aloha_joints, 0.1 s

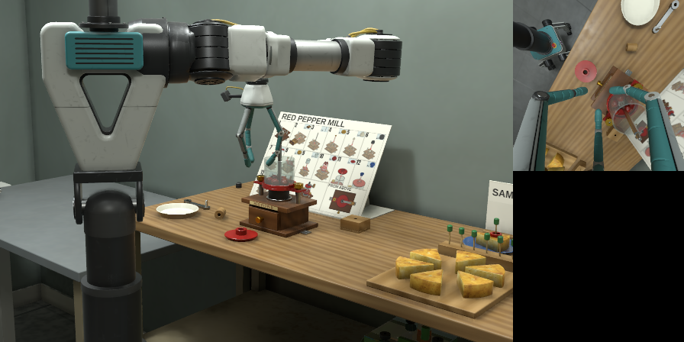R joints 74 85 -75 134 88 -91 99, 396 -386 197, 1 0 -100, 64 -77 1, 50, tips 0 -31 199, 27 16 199, -28 16 200. Torso joints 509. Base. Camera -1366 -18 566, 96 -20 -21, -20 -98 1
[1.290, 1.479, -1.304, 2.344, 1.531, -1.583, 1.735, 0.29, 0.000, -0.031, 0.199, 0.027, 0.016, 0.199, -0.028, 0.016, 0.200, 0.509, 0.000, 0.000, 0.000]

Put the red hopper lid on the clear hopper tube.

[1.204, 1.471, -1.364, 2.428, 1.421, -1.500, 1.641, 0.29, 0.000, -0.031, 0.199, 0.027, 0.016, 0.199, -0.028, 0.016, 0.200, 0.509, 0.000, 0.000, 0.000]
